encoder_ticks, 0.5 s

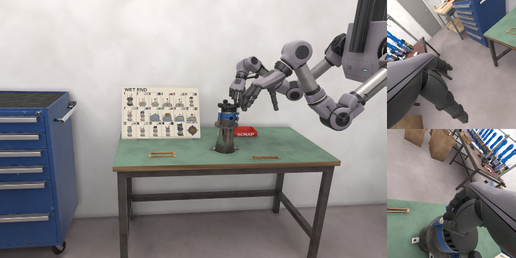R joints 25 27 100 61 -100 -46, 528 -324 287, 1 0 -100, 45 89 0, 21, tips 15 29 124, 22 65 125, 5 65 125, -11 40 66, -27 37 59. L joints 39 3 105 3 -107 1, 590 285 412, 0 0 -100, -100 0 0, 96, tips 15 12 123, 26 -105 124, 5 -106 125, -16 -106 122, -40 -102 103. Torso joints 518. Base. Camera 900 1314 653, -7 -95 -30, -100 6 4
2338,2360,3183,2742,908,1527,21,15,29,124,22,65,125,5,65,125,-11,40,66,-27,37,59,2493,2080,3246,2082,825,2057,96,15,12,123,26,-105,124,5,-106,125,-16,-106,122,-40,-102,103,518,0,0,2048

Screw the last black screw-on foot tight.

2243,2295,3322,2441,1010,1923,5,16,37,122,22,61,124,5,60,124,-11,40,61,-27,37,55,2495,2081,3245,2083,826,2057,96,15,12,123,26,-105,124,5,-106,125,-16,-106,122,-40,-102,103,518,0,0,2048
